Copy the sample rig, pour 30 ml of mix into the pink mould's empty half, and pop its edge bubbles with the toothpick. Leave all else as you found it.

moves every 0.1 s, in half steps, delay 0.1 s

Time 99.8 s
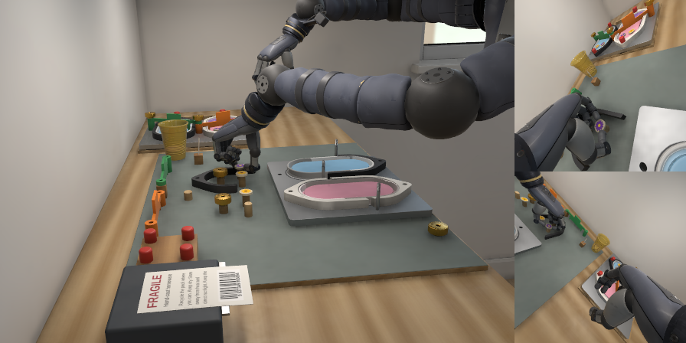C519 R508555566500600500407500464034t514522624i524571626m506572625r490540566l478539560e597507620 L487584491496600503578505438011t517472606i518437607m506456573r490460565l479461559e560535414

Lt500497500m500500497r500500497l501499497
Lm500500497r500500497
Lm500500497l500499498
L500494500m500500497r500499498l500499498
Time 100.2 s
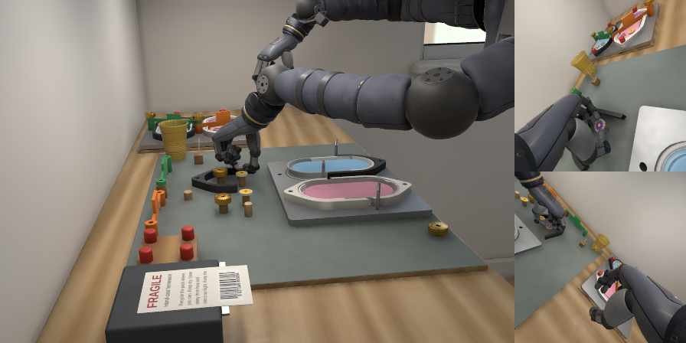C519 R508555566500600500407500464034t514522624i524571626m506572625r490540566l478539560e597507620 L487584491496600503578505438009t517471606i518437608m506456569r490460561l479460555e560535414

L500472500
L500446500e489466491
L504432499e490462488
L515434495
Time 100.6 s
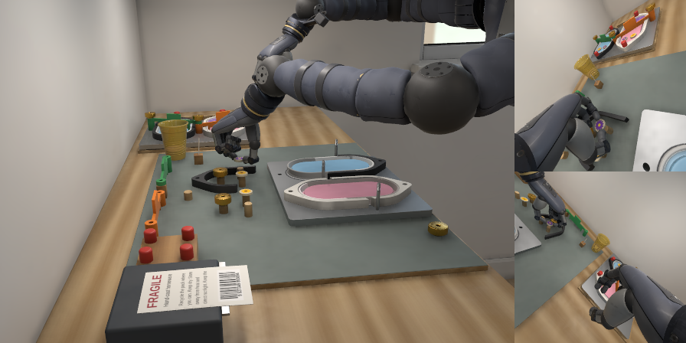C519 R508555566500600500407500464034t514522624i524571626m506572625r490540566l478539560e597507620 L487578491496600503578505438009t518470607i518437608m506456566r490459559l479459553e559532413

L537456491499498498500
L560478487497494497500
L581492483497494497500
L592498481497494497500
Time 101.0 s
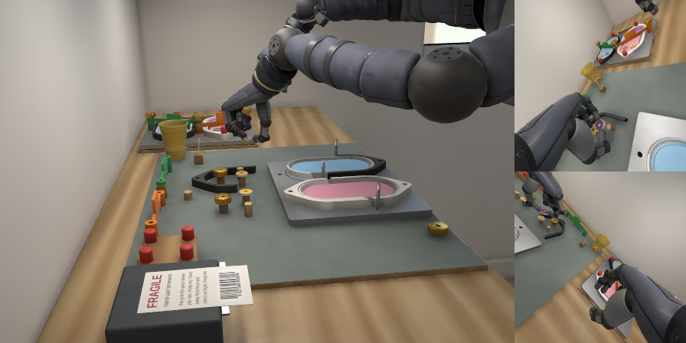C519 R508555566500600500407500464034t514522624i524571626m506572625r490540566l478539560e597507620 L494568490497600502579504439009t518470607i518437608m506456566r490459559l479459553e559528407

L593500483499494496500e520508453
L586502484499494496500e518504460
L568514486497494497500
L549528489497496497500
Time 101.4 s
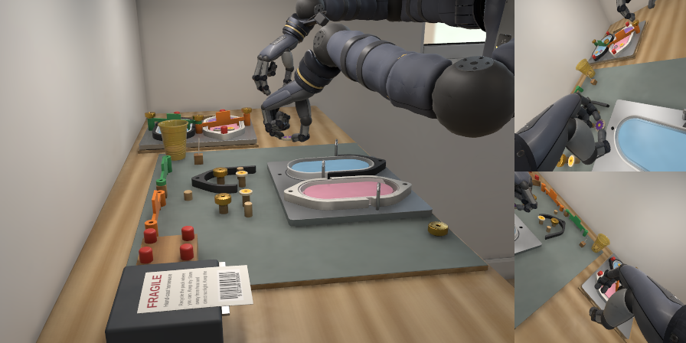C519 R508555566500600500407500464034t514522624i524571626m506572625r490540566l478539560e597507620 L513568486498600501582502443009t518470607i518437608m506456566r490459559l479459553e564530396

L527538495
L509538498
L500526500
hold
